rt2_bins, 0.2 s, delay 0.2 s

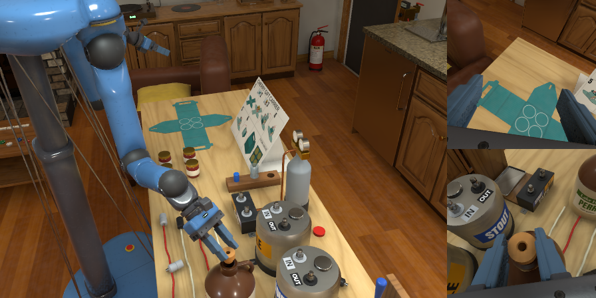R 131 -754 261, 26 -72 -65, -94 -33 0, 34. L 511 372 394, 82 5 -57, 6 -100 -1, 94. Base. Camera -236 -1357 1051, 44 71 -56, 83 -55 -5

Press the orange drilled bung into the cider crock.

0 128 128 121 128 128 128 172 128 128 128 128 128 128 0 128 128 128
